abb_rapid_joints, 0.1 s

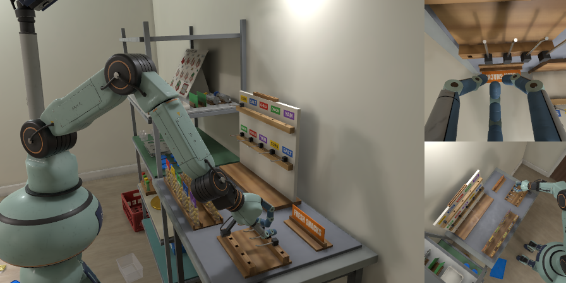R joints 45 50 95 -80 -37 -11, 552 -379 110, 75 3 -66, 34 84 43, 22, tips 0 -25 147, 20 11 146, 8 -5 130. Torso joints 312. Base. Camera 102 -1073 636, 35 88 -31, 92 -38 -4
MoveAbsJ [45.4,50.3,94.6,-80.2,-36.9,-10.8], vmax, fine, tool0;
g_MoveTo 21.5;
Set_thumb [0.0,-24.5,147.1];
Set_index [19.6,11.4,146.4];
Set_middle [7.7,-4.8,130.2];
Set_torso [312.0];
Set_base [0.0,0.0,0.0];

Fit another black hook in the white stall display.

MoveAbsJ [46.4,51.5,93.1,-81.2,-37.3,-10.4], vmax, fine, tool0;
g_MoveTo 21.6;
Set_index [19.6,11.2,146.4];
Set_middle [7.8,-4.7,130.0];
Set_base [0.2,0.0,0.0];
